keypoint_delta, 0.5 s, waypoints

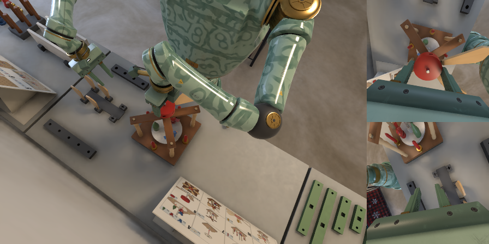R -269 646 456, 37 92 -11, -69 19 -70, 36. L -35 574 309, -1 100 0, 55 0 84, 67. Base. Camera 832, 4 92 40, 100 -5 0

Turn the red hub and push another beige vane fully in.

R506535498406529535422509519 L500500500494501491505501508 B500500500
